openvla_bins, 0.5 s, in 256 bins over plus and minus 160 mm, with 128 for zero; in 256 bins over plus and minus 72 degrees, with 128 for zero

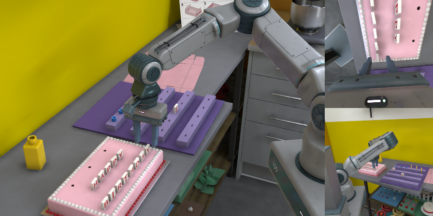R -46 92 1256, 0 86 50, -92 -20 33, 42. Base. Camera 804, 0 -86 -50

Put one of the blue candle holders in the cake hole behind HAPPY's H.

96 96 175 121 174 161 97 128 128 128
